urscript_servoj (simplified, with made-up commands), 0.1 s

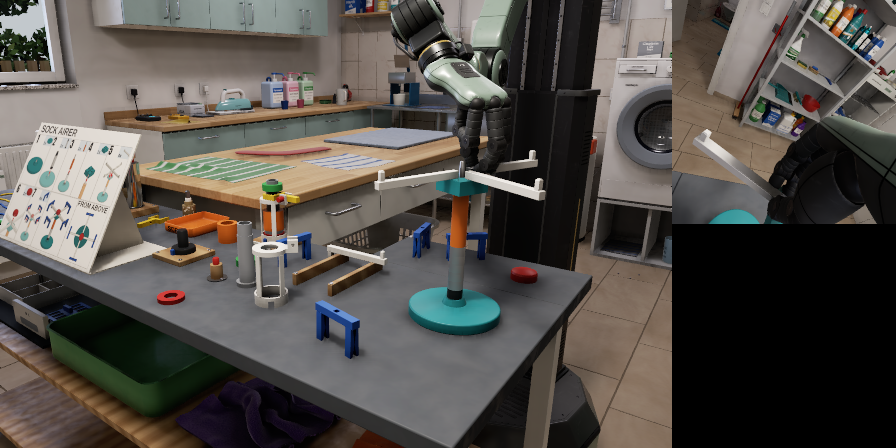R joints -12 33 78 36 -92 -55, 662 259 254, -2 6 -100, 26 96 6, 6, tips 20 42 149, 31 68 150, 8 67 150, -14 51 68. Torso joints 787. Base. Camera 1409 693 402, -67 -68 -28, -71 70 0
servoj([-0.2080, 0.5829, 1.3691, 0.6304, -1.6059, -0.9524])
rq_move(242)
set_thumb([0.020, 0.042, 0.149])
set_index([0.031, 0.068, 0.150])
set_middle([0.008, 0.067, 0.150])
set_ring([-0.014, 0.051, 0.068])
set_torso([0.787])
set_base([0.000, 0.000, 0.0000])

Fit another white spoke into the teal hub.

servoj([-0.2301, 0.5376, 1.4454, 0.5576, -1.5343, -0.7915])
rq_move(255)
set_thumb([0.022, 0.067, 0.139])
set_index([0.028, 0.055, 0.145])
set_middle([0.007, 0.054, 0.144])
set_ring([-0.013, 0.051, 0.068])
set_base([0.000, 0.000, -0.0001])
